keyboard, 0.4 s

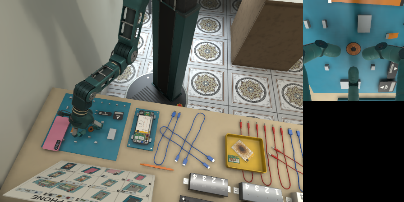R -301 836 321, 1 100 0, 65 0 76, 38, tips 0 -32 138, 21 12 136, -22 13 136. Base. Camera 860, -1 88 48, 100 1 0

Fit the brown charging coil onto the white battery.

> a3 f4 x1 thumb 0 2 -1 index 1 0 0 middle 1 0 1
